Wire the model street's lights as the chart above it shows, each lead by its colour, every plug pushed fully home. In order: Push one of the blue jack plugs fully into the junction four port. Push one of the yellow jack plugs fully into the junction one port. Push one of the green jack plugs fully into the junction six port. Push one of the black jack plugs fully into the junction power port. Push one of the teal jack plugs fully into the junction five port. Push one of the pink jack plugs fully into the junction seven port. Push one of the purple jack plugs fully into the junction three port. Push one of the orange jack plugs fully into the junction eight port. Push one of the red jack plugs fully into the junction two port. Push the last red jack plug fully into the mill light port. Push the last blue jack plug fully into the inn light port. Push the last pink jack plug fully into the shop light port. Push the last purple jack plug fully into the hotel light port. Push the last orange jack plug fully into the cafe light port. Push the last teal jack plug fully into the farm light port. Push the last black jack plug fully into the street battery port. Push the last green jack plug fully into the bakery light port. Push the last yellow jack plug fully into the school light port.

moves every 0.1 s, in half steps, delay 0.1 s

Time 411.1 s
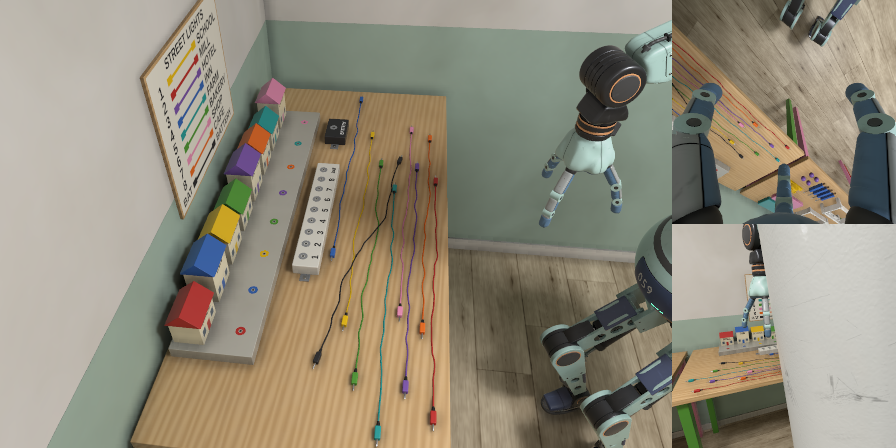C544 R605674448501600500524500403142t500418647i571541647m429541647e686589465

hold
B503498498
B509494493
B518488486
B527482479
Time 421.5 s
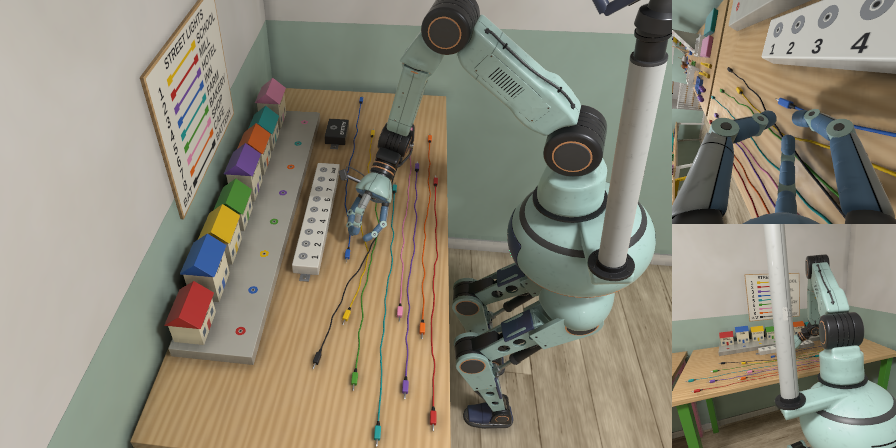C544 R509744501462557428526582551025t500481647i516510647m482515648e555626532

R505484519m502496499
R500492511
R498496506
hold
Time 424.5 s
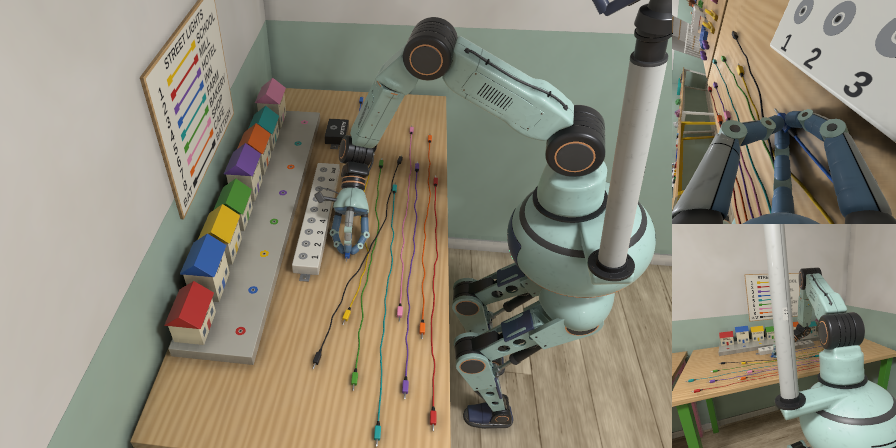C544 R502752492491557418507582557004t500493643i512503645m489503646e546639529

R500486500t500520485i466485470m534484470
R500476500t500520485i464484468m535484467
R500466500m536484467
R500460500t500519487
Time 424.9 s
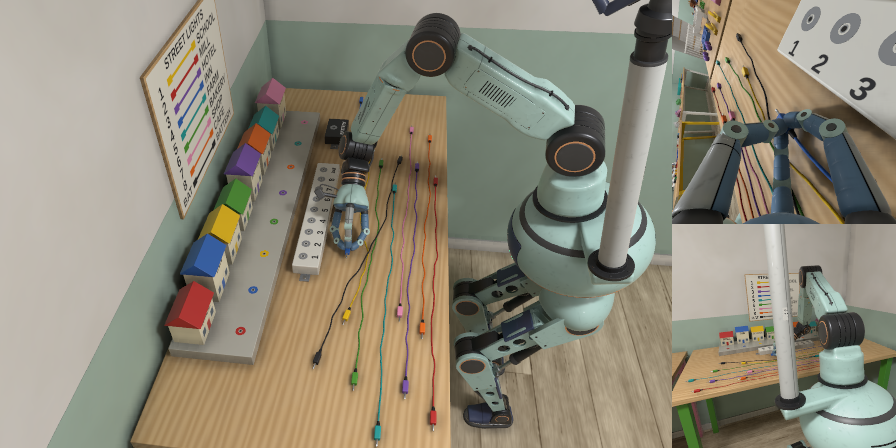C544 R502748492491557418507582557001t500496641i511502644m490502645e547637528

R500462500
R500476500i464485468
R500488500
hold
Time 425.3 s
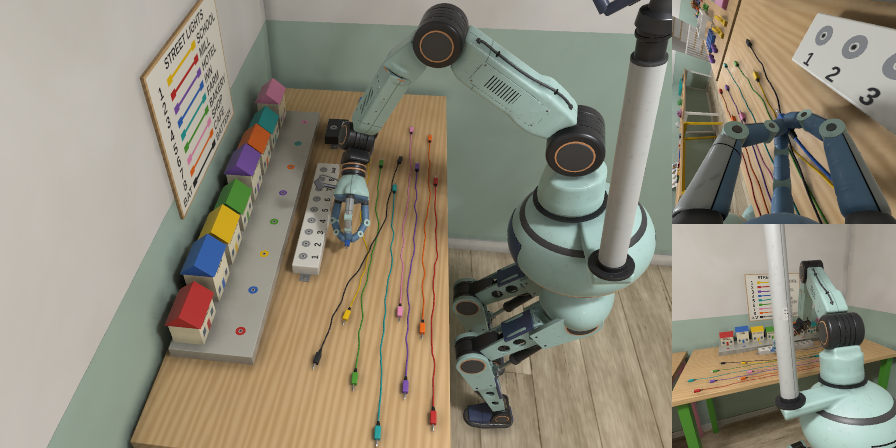C544 R502741492491557419507582557001t500496641i511502644m490502645e550631527

hold
hold
R501484507504500500500t500518487m536485467
R502468516512500498500
R503456525525500497500
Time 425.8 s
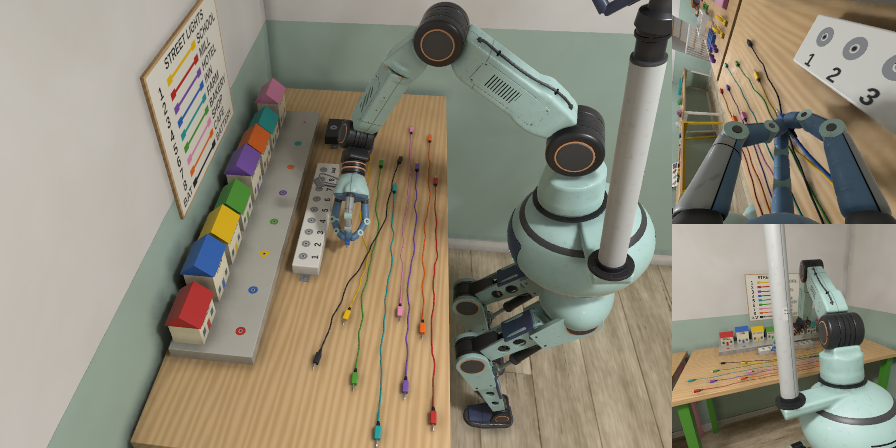C544 R502739492491558419507581558001t500496641i511502644m490502645e552629527

R503452534541500495500
R505452535548500494500
R502456533550500495500
R495460528550500495500t500517488i463486468m537486467
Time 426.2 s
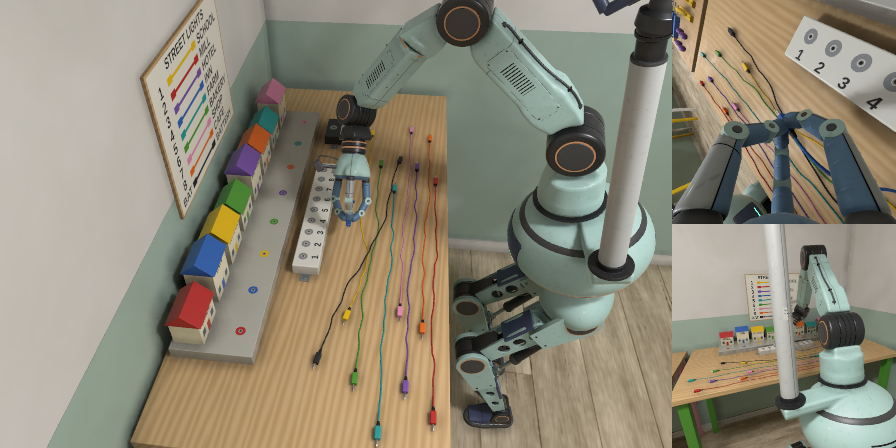C544 R503730500493578437509563577001t500496641i511502644m490502645e562615522

R489464528550500495500
R479470524550500495500
R471474518550500495500
R462480513550500495500
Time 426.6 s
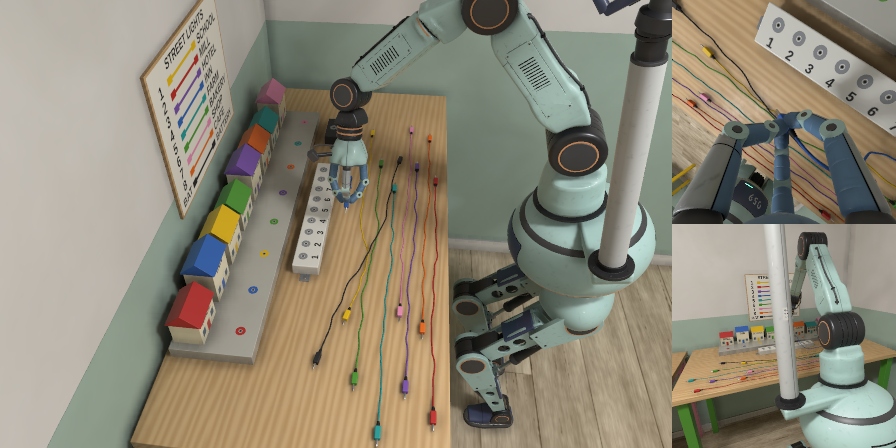C544 R501723507497595470511530595001t500497641i511502645m490502645e569608514

R456486506550500495500
R452494500550500495500
R451500499550502495500
R449506498550502495500t500516489i463486467m537486466
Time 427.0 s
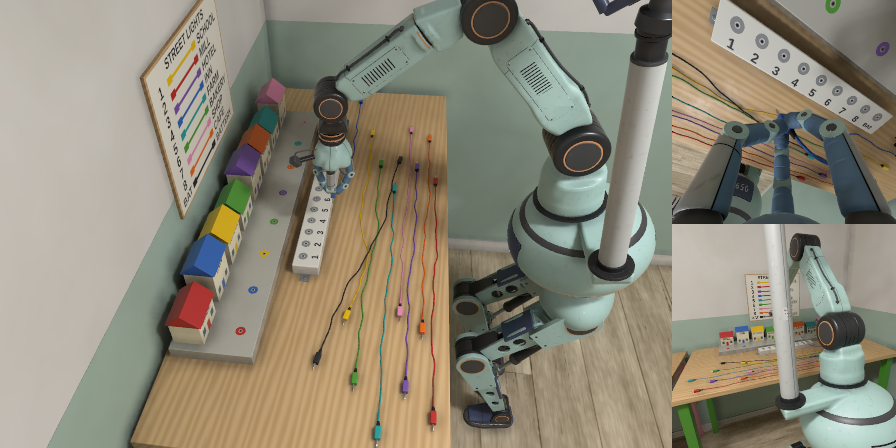C544 R493720510501600506511494599001t500497641i511502645m490502645e565610507

R447514498552500495500
R448532496552500495500
R457548495547500496500i462486466m538486465
R475552498529500497500
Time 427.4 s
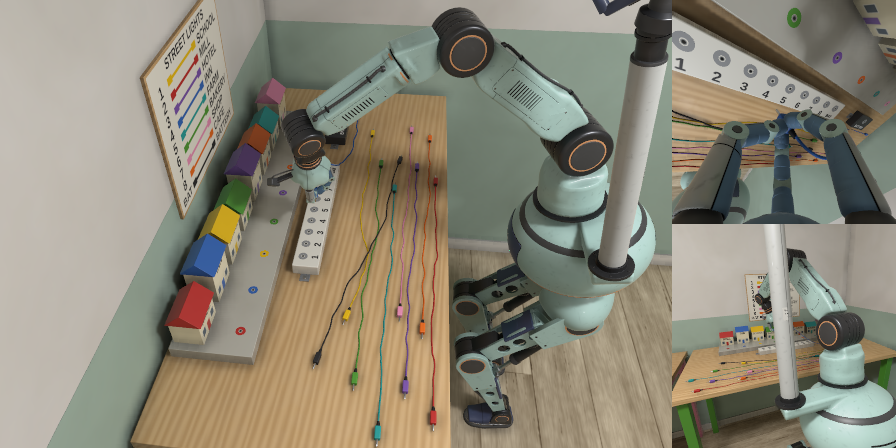C544 R481722511505591542511458590001t500497641i511502645m490502645e553623497

R491548501
R503536503504498502500
R508524507502498501500t500515490
R507512505
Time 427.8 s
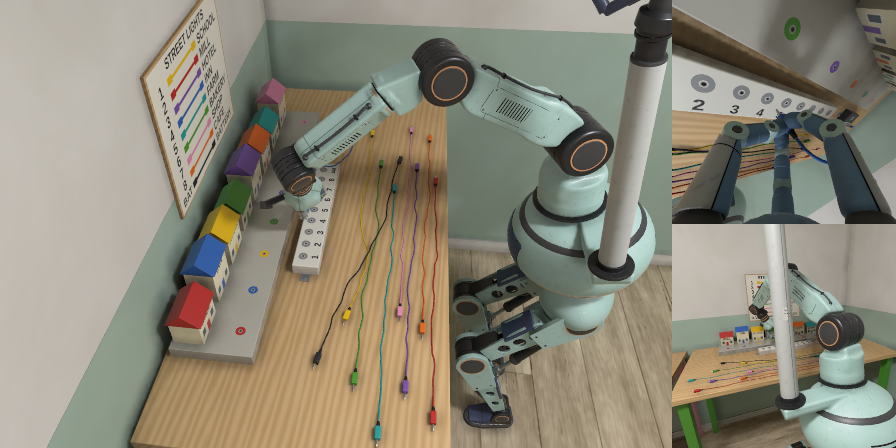C544 R478732512506584554510446583001t500497641i511502645m490502645e547633493

R505508504
hold
hold
hold
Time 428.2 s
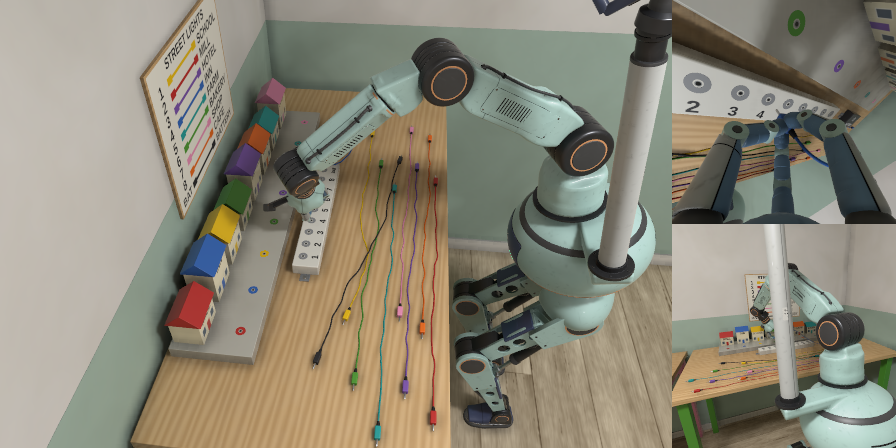C544 R479734513506584554510446583001t500496641i511502645m490502645e547633494

R500508496t500514491i461486465m539486464
R497518492499500502500
R496522494
R498518499
R502514501t500513491i462487466m538487465
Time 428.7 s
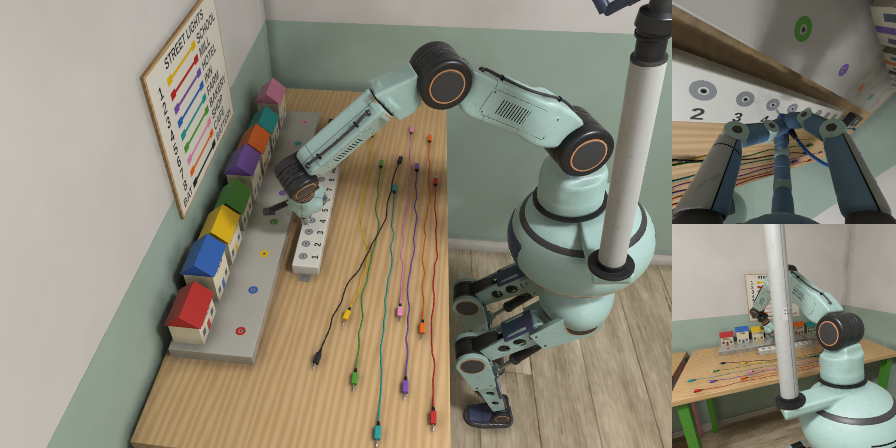C544 R479737511505584554511446583001t500496642i511502645m490502645e546635493

R503510503
R505506504
R505506504
R501506503t500513492i461487465m539487464
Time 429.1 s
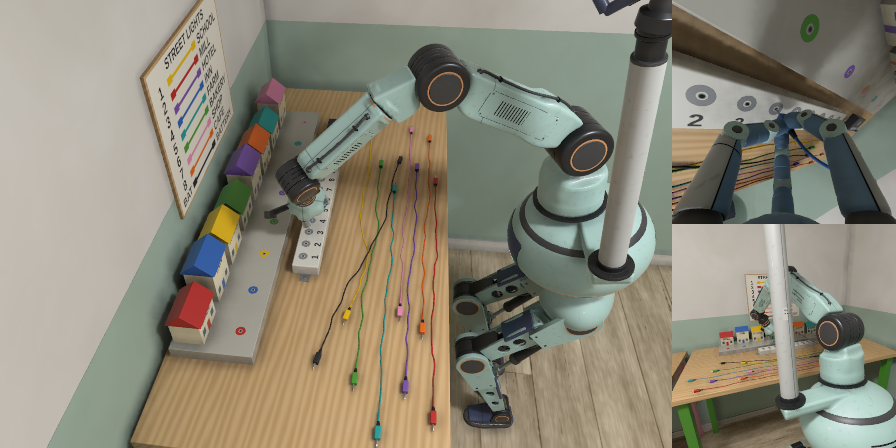C544 R479739512505584554511446583001t500496641i511502645m490502645e545636493

R500506500
R500508500
R500512500t500512492i462488467m538487465
R500512500t500512493m538488467
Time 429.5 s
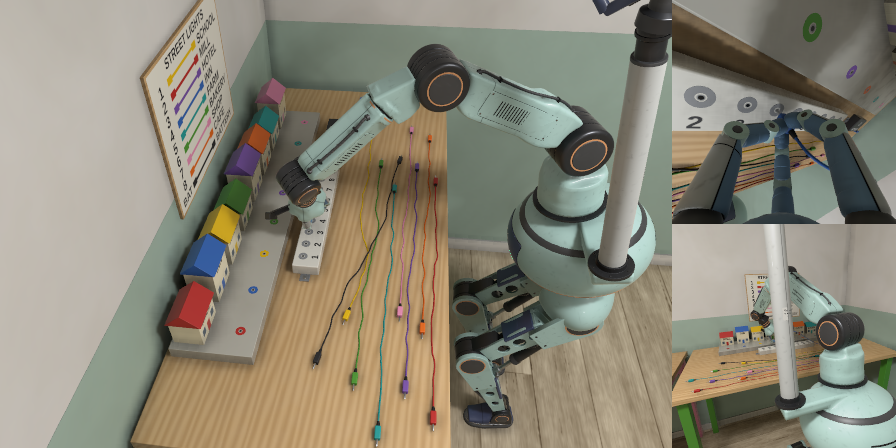C544 R479740512505584554511446584001t500496642i511503645m490503645e545636493

R500512500
R499510502
R502508501t500510493i463488468m537488467
R501508503
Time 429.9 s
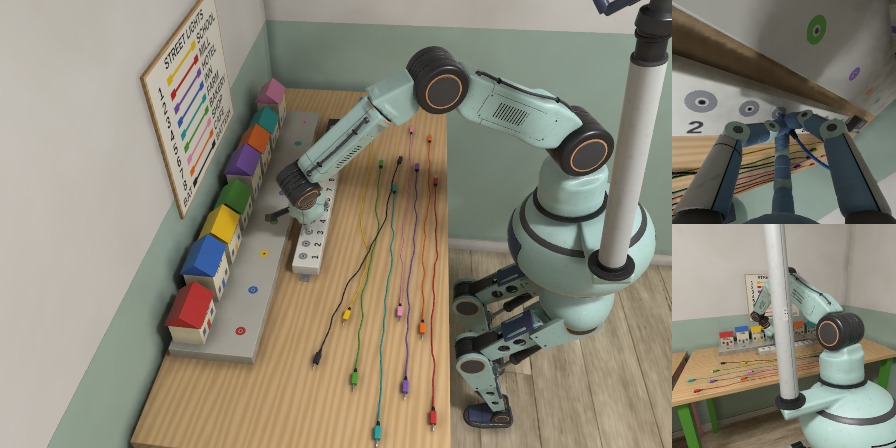C544 R479742512505584554511446583001t500497642i511503645m490503645e544637493

Rt500509495i464488470m536489469
hold
Rt500510494i463488468m537488467
Rt500507496i472487478m529487477
R501506503494500500500t500503498i488496494m512496494
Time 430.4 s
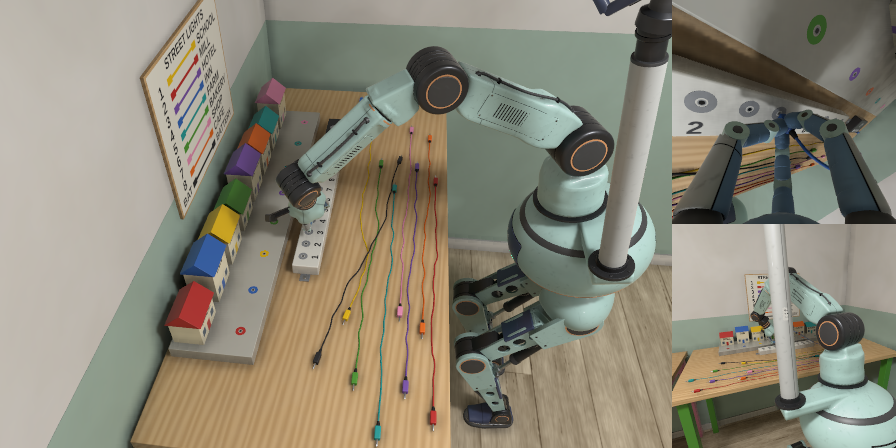C544 R479742512505584554511446583001t500496642i511503645m490503645e544637493

R501502503485500500500t500499500i501501500m499501500
R500502504473500502500t500497500i502502500m498502500
R501500507464500503500t500495500i503502500m497502500
R503498510455500503500
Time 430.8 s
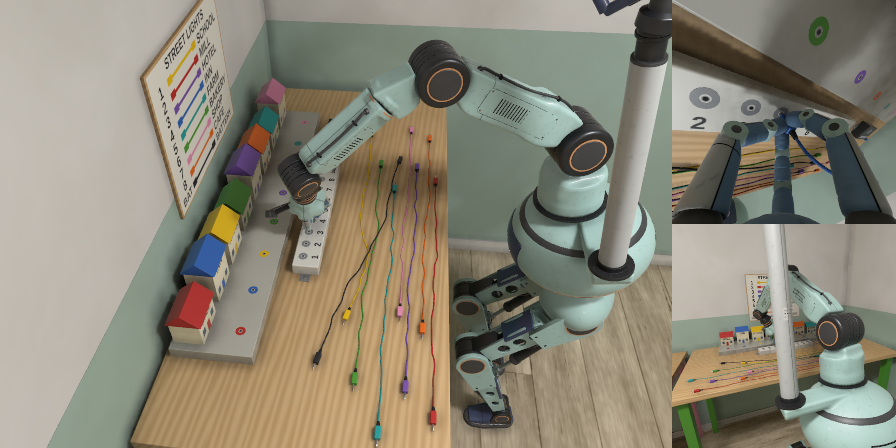C544 R479742512504590544511456589005t500495642i513504645m488504645e546634496

R500496511450500505500m498501500
R499496513455502505500
R499496513462502504500m499501500
R498496510475500503500
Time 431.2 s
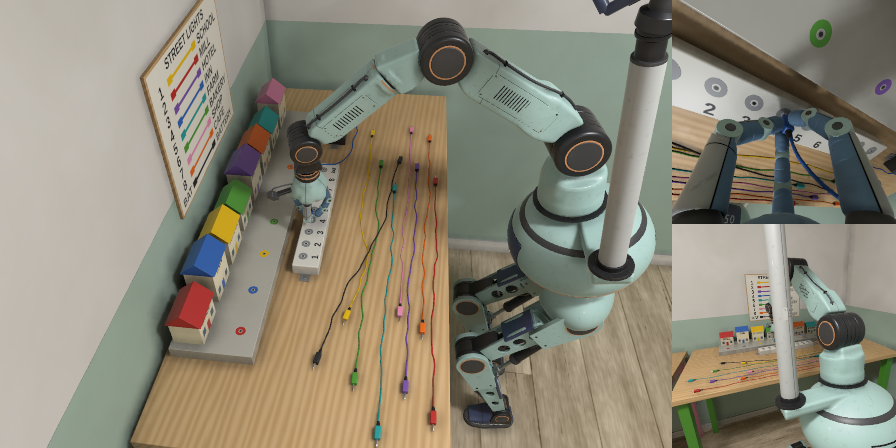C544 R480742513501599512513487598011t500490642i515505645m486505645e549628506

R500498506488500502500
Rt500501500
hold
R499500502498500499500
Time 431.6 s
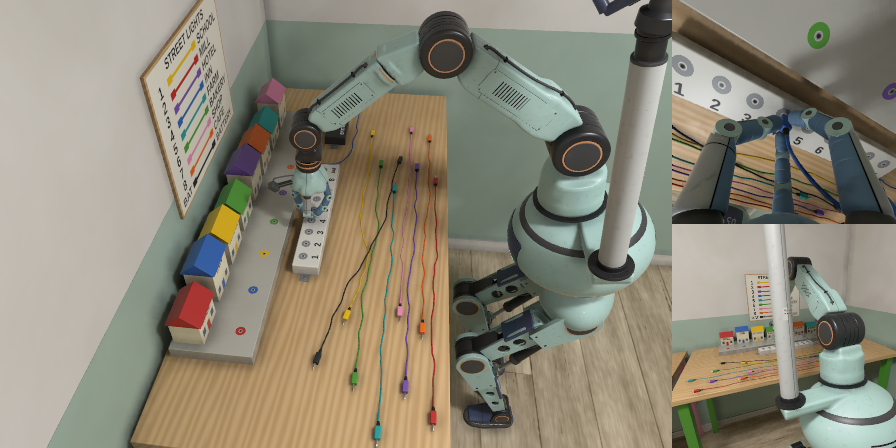C544 R479741514500600501513499599013t500489643i515506645m485506645e550628510

Rt500502499
hold
R500498500t500494503i497501501m503501501
R500482500
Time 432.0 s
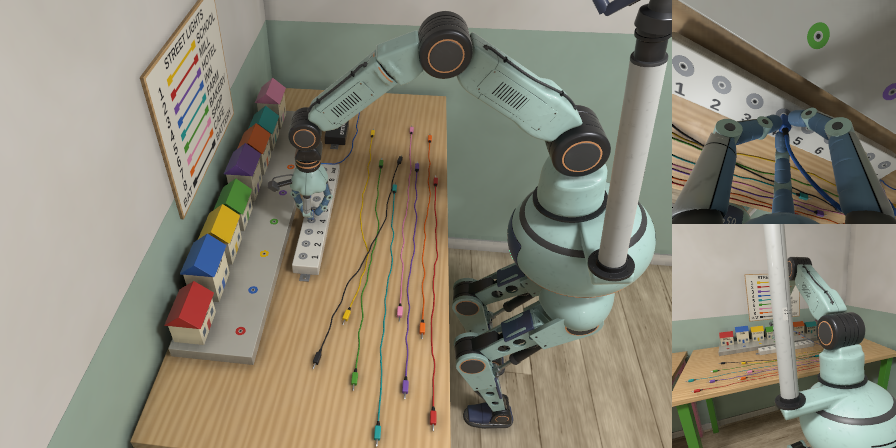C544 R479741514500600500513500599013t500489643i515506645m485506645e550628510

R501470498i497501501m503500501
R502478496t500498501i496499500m504498500
R499492497i496498500m504498500
Rt500506498i492496496m508496496
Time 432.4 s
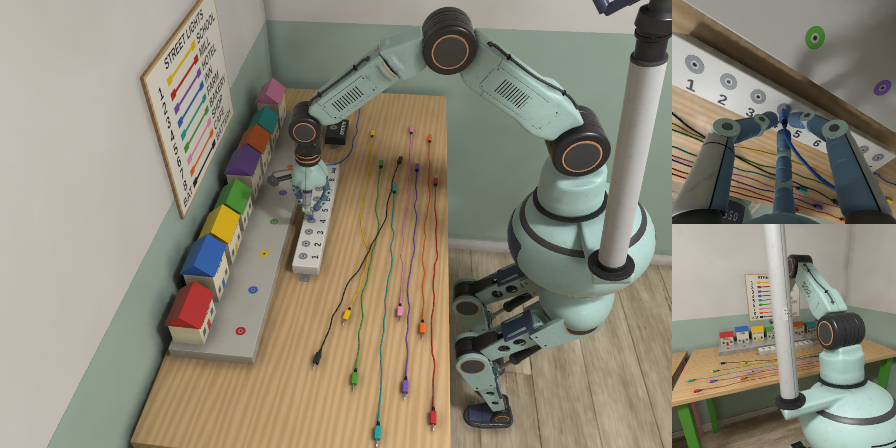C544 R479737514500600500513500599014t500483646i512507646m488507647e551626510

Rt500520490i478488484m522487484
R500502500t500504501i501501501m499501501
R500506500t500498501i499500500m501500500
R500510500t500511494i483491489m517490489
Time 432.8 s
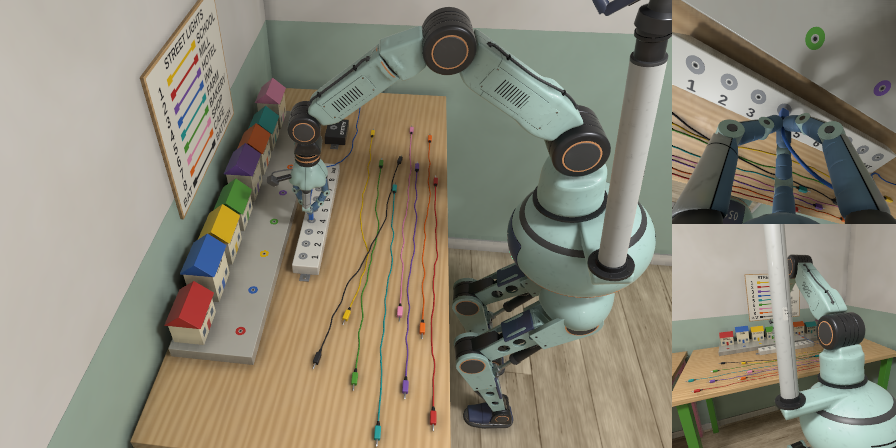C544 R479737514500600500513500599001t500490644i507504644m493504645e551626510

R500514500t500523484i470483474m530483474
R500518500t500525483i469482471m531482471
R501520498t500524484i470483473m529483473
R500524500
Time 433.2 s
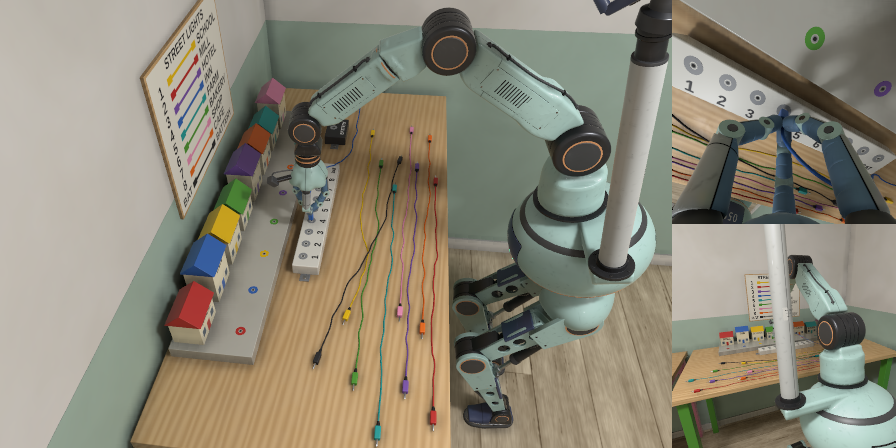C544 R479738514500600500513500599000t500490644i506503644m496503644e551626510

R498526499t500524484i469482472m530483472
R499526497t500525483i468482471m530482471
R500526496
R502526494
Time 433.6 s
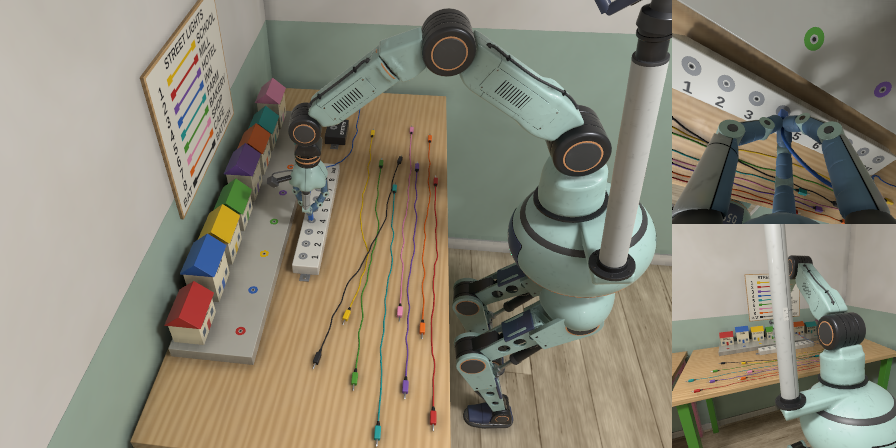C544 R479738514500600500513500599000t500490644i506503644m496503643e550627510

R504526495
R503526497
R503526499
hold
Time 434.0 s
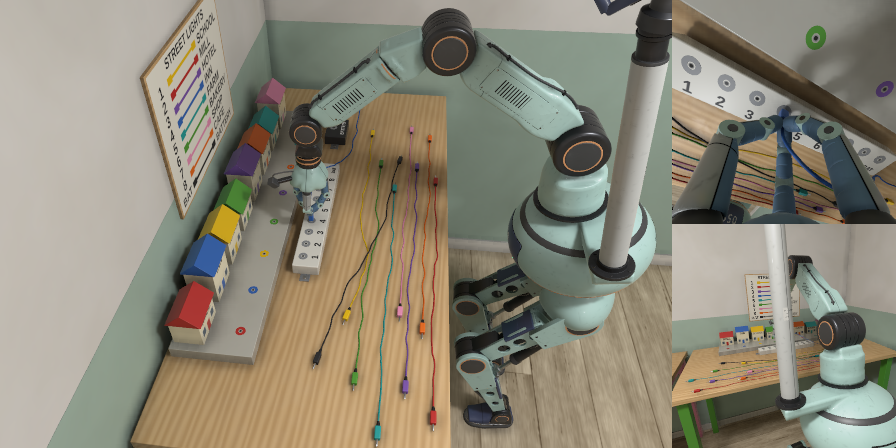C544 R479739514500600500513500599000t500490644i506503644m496503643e550627510

hold
R501510498t500522486i471483475m527484475
R499500497t500510494i486492490m513492490
R499498497t500494501i505503501m493503501
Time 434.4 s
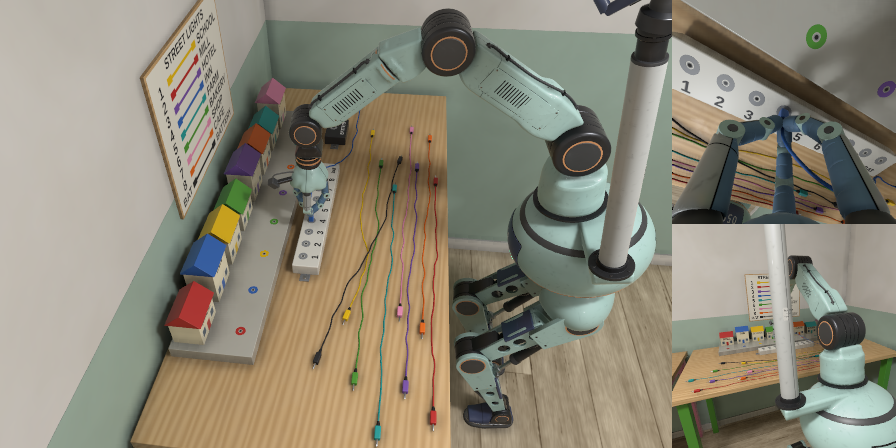C544 R479739514500600500513500599000t500490644i506503644m496503644e550627510

R499496497t500488503i513508503m486508503
Rt500487503i514508503m484508503
R500498500t500492502i511506502
Rt500498500i504502500m496502500
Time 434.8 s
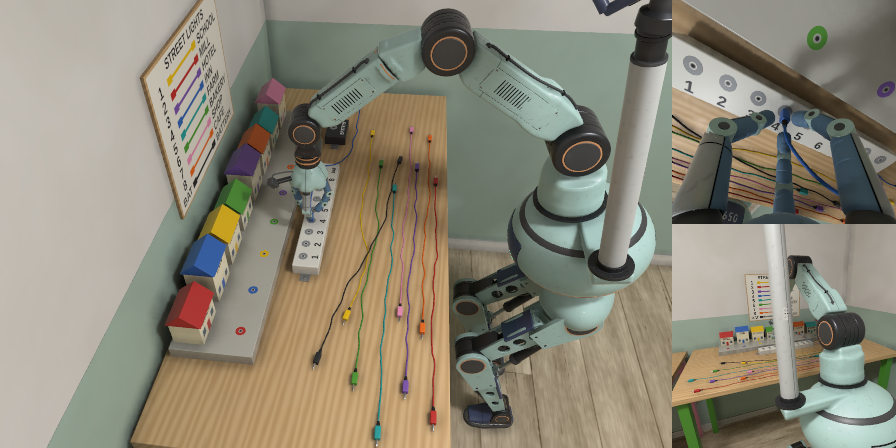C544 R479739513500600500513500599026t500478647i518510647m482510646e551626510

hold
R500496500i499499500m501500500
R500482500
R501462503500498500500
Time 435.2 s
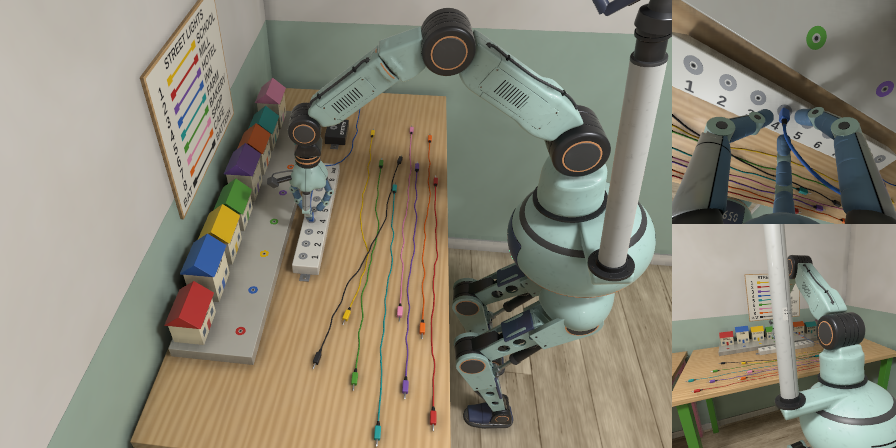C544 R479738514500600500513500599029t500478647i520511646m480511646e551626510

R508440516503494499500
R516428530505486498500
R523444544509472493500
R527468554515460489500
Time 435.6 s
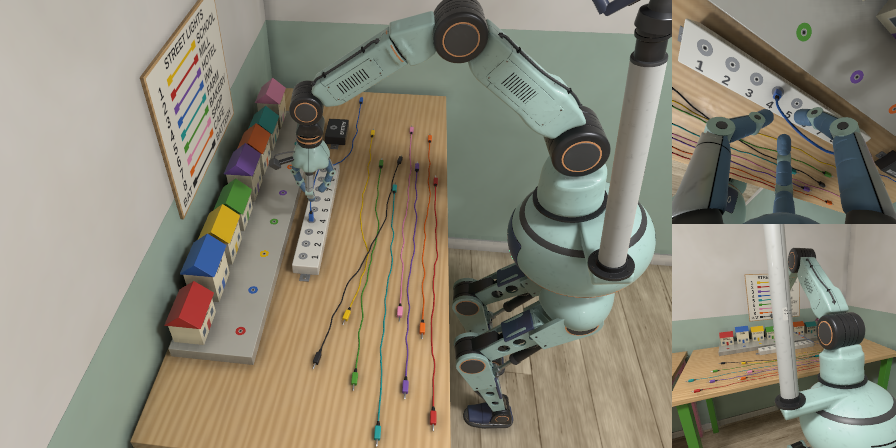C544 R482724518501600503504497600029t500478647i519511647m480511646e556620511

R527486556518454488500
R526496554517454485500
R526500552518454483500
R523502548516454483500
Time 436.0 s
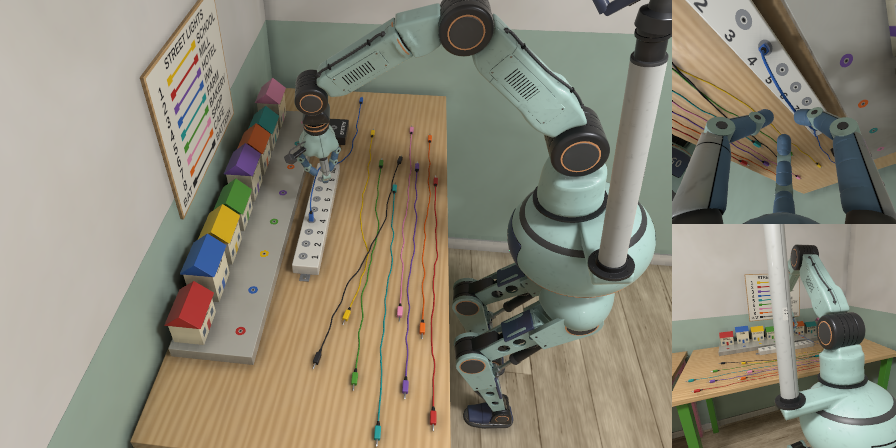C544 R488722531507598516469487594029t500478647i519511647m481511646e558617513

R522502546514454482500
R522504546514454482500
R521504543513454479500
R520504541511456479500
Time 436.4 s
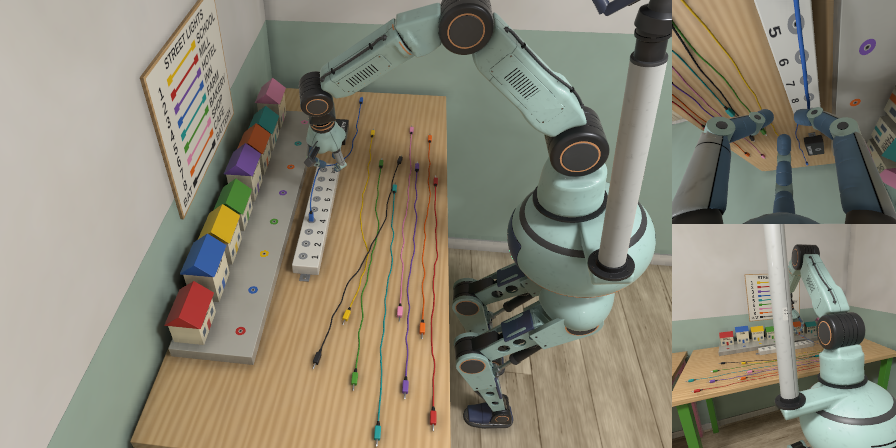C544 R493722542512595530436484576029t500478647i519511647m481511646e559617514

R520502541511456479500
R521502539512456477500
R521502539510458476500
R519504538510458476500
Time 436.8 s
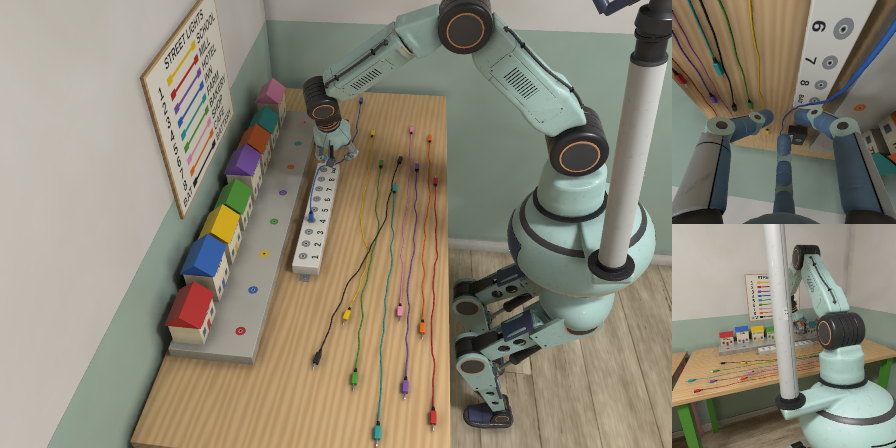C544 R498722551516589542413493548029t500478647i519511647m481511646e559617514

R519504538509458473500
R519502538509458473500
R519502538509458473500
R521504539508458471500
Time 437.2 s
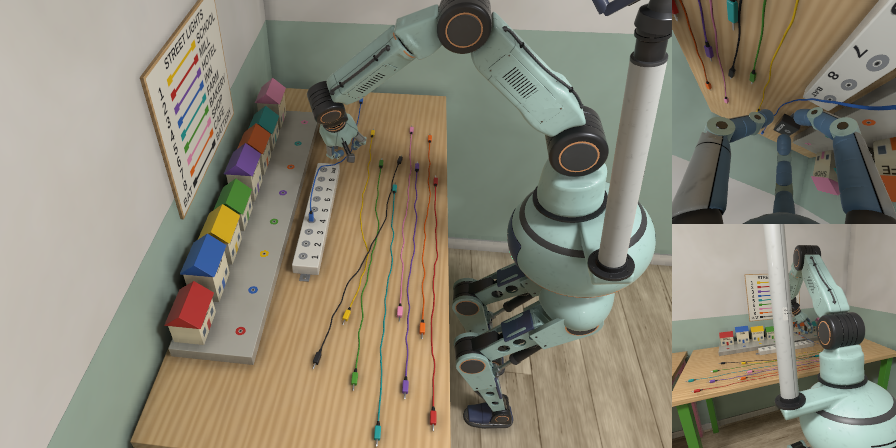C544 R502723560518583553402510517029t500478647i519511647m481511646e559617516

R519504538506460470500
R519502538506462470500
R521502539506460470500
R521504539507460468500
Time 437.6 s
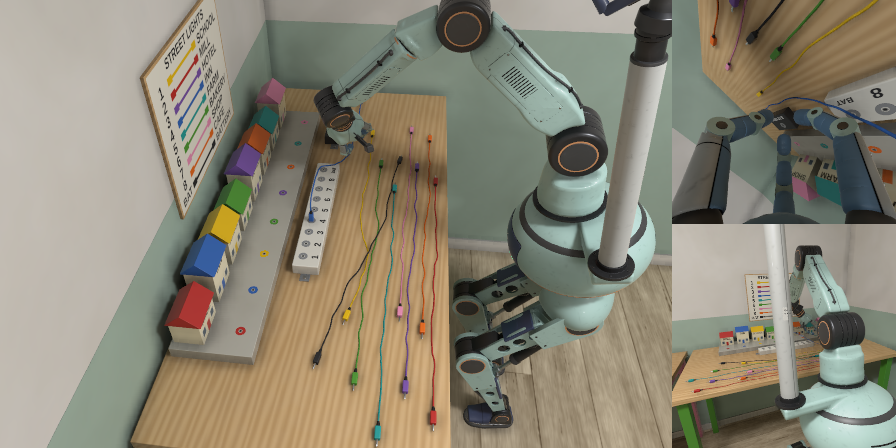C544 R506723569518577562406532488029t500478647i519511647m481511646e559618517

R520502541507462468500
R520504541507462468500
R522504541505462467500
R521502543506462466500
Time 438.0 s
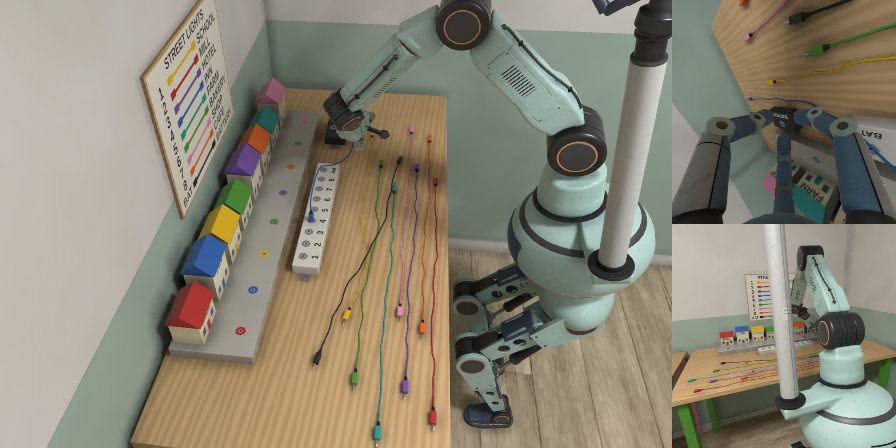C544 R511724578516570570424554464029t500478647i519511647m481511646e559618519

R522504546506464466500
R524508547506464466500
R526512547504464465500
R526520547504464463500
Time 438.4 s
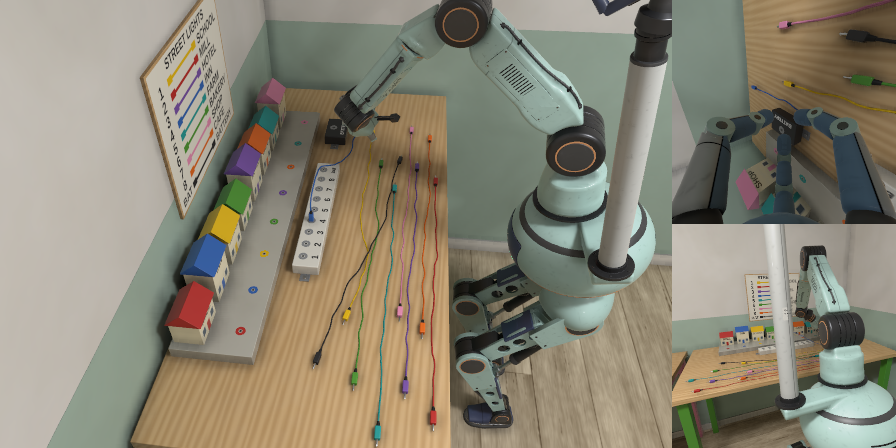C544 R516725589514563576455572448029t500478647i519511647m481511646e560618523

R523534544506464464500
R519548538506466466500
R512552522503478477500
R505548509500490489500
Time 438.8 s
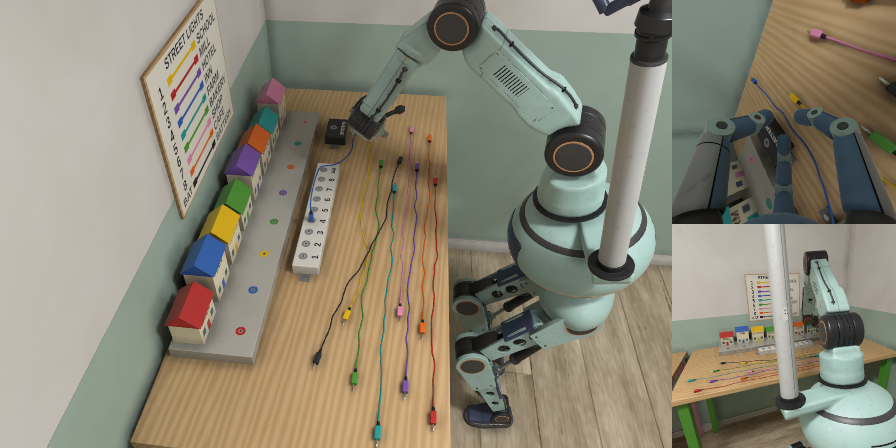C544 R521733598509558581489581443029t500478647i519511647m481511646e557622528

R499536508500496496500
R495520511501498498500
R496510509
R498506506
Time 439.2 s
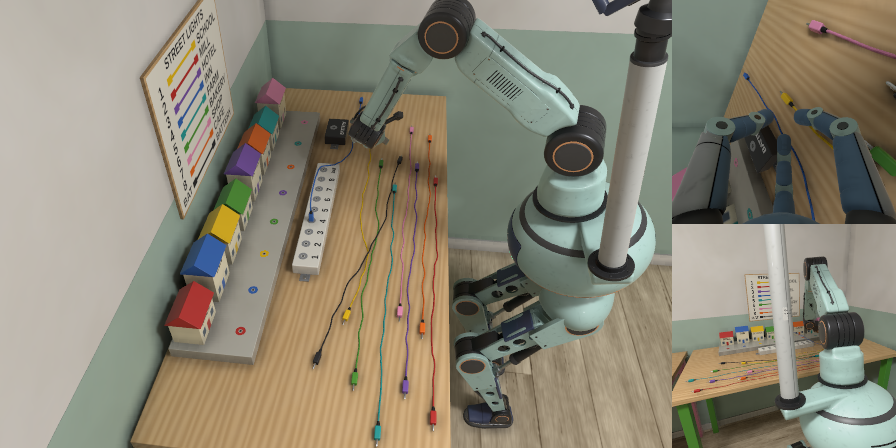C544 R520740600509557581495582443029t500478647i519511647m481511646e554628531

hold
hold
hold
R504512528t500502499i497499499m503498499
R507524557501502503500t500506498i493496497m507496497
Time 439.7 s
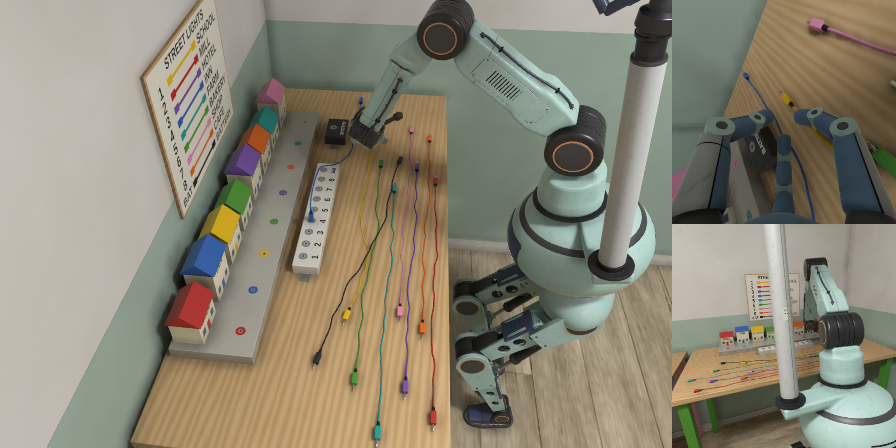C544 R520741600509557581494582443029t500478647i519511647m481511646e553629531

R508528566499504502500t500502499i498499499m502499499
R508526559500504500500t500499501i502501501m498501501
R506526539
R502524516
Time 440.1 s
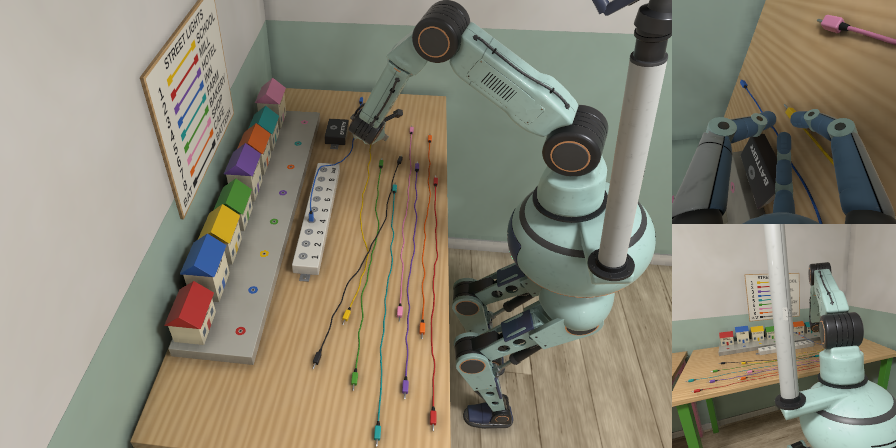C544 R522746613511557581492582443022t500480646i516509645m484510645e552635539

R501520503
R500516500
R500508500
hold
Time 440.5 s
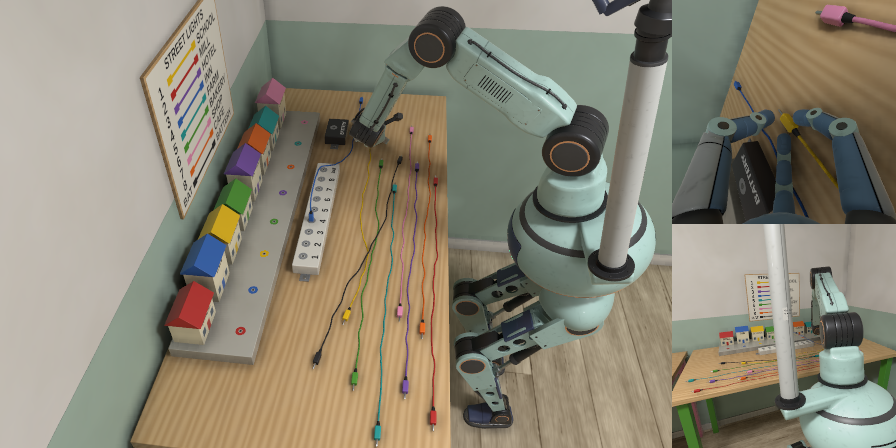C544 R522751615511557581492582443026t500479647i518510646m482511646e551639541

hold
R500504500
R500506500
Ri501502500
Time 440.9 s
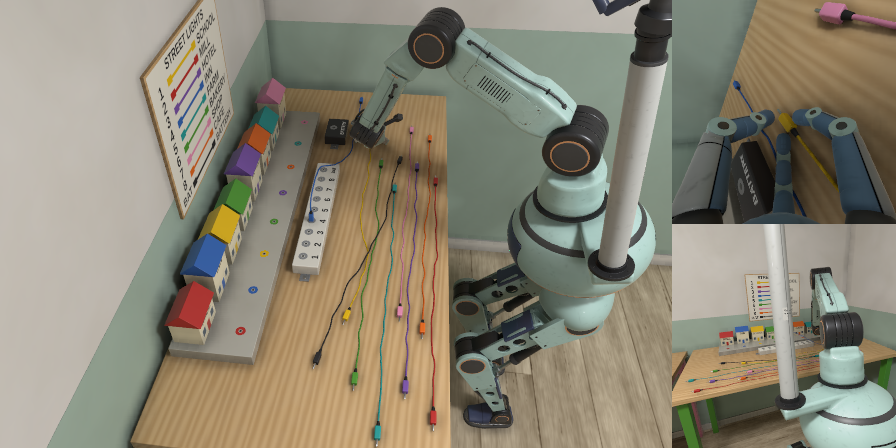C544 R522751615511557581492582443026t500479647i518509646m481510646e551639541

R499504502i501503501
Rm500502501
Ri501504501m500503501
Rt500505500i496501501m504500501
Ri496500501m504499501
Rt500505500m505499500
R500502500t500505500i495499500m505498500
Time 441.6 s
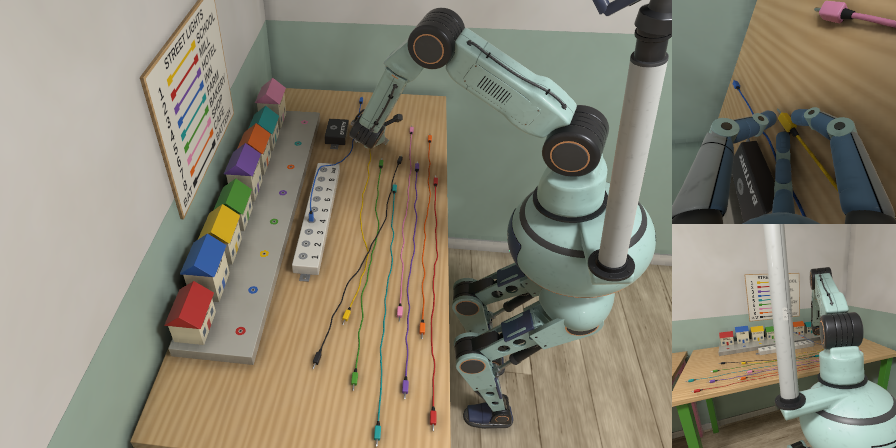C544 R522751615511557581492582443020t500482647i517508647m484508647e551639541

Rt500505500i495499500m505498500
Rt500505500i495499500m505498500
Rt500503499i495499498m505498498
Rt500509494i485493491m515492490
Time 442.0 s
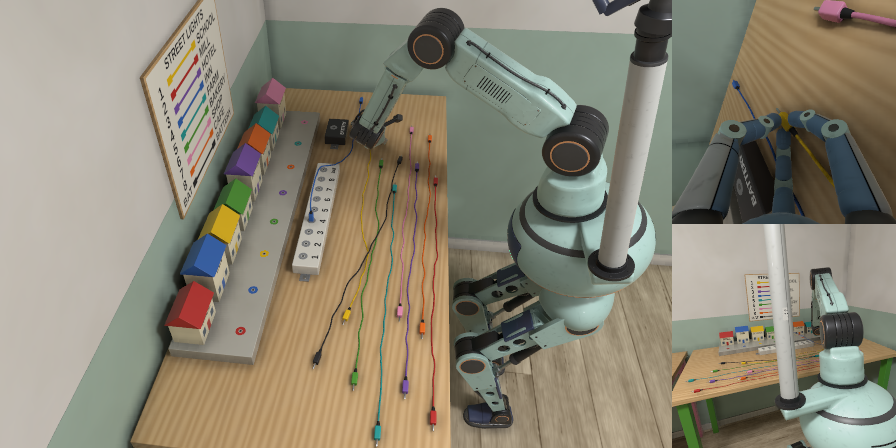C544 R522752615511557581492582443011t500488647i513506647m488506648e551639541

Rt500516489i476488483m523487482
Rm523489483
R498502499t500516489i470486476m530487476
Rt500519487i467485471m533485472
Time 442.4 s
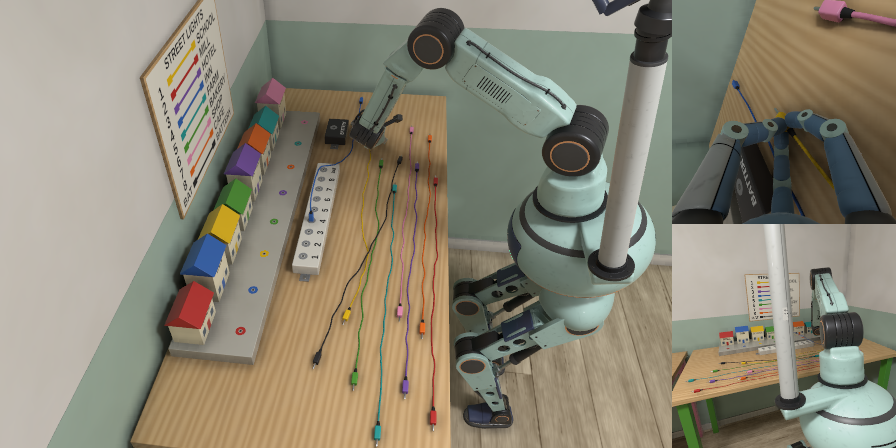C544 R522752615511557581492582443002t500495642i511503645m489502645e551639541

R501502498t500519486i465484469m535485469
hold
R500500500t500518487i465485470m534485470
R500494500
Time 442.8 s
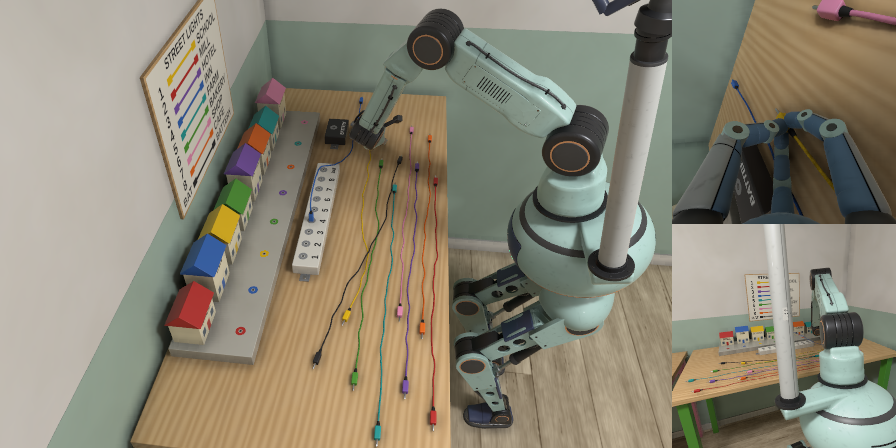C544 R522752615511557581492582443001t500496641i511503645m490502645e550640541

R500486500m535485469
R500474500
R500464500
R500462500
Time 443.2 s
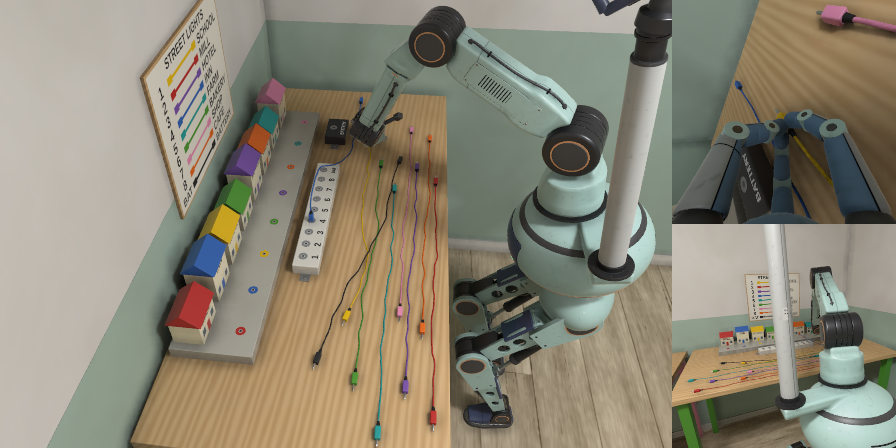C544 R522749615511557581492582443001t500497641i511503645m490502645e551637541

R500464500
R500476500
R500486500
Rt500517488i464486469m535486469
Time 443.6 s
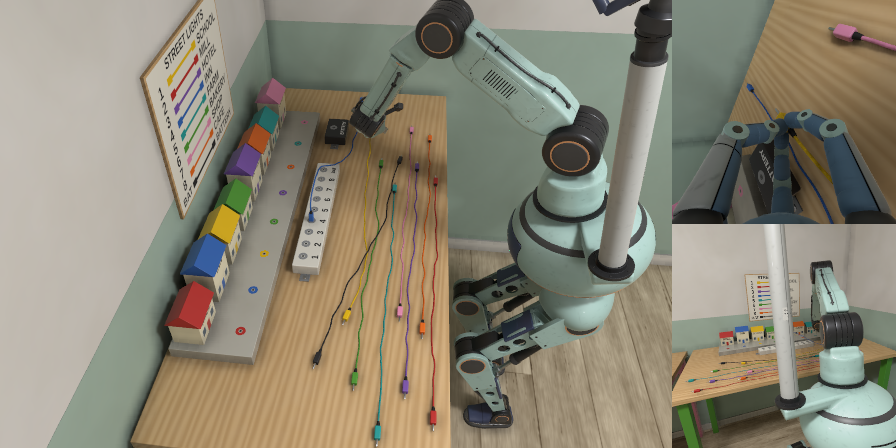C544 R522742615510557581492582443001t500497641i511503645m490502645e554632539

hold
hold
R496490488
R495480470496500500500
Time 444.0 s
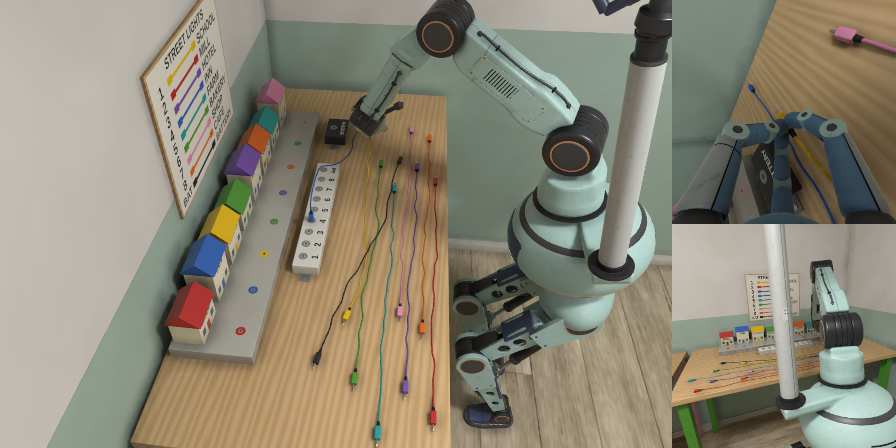C544 R522741615511557581492582443001t500497641i511503645m490502645e554631539

R492476441488500502500
R487478415484500502500
R484480396478500502500
R484480387473500502500
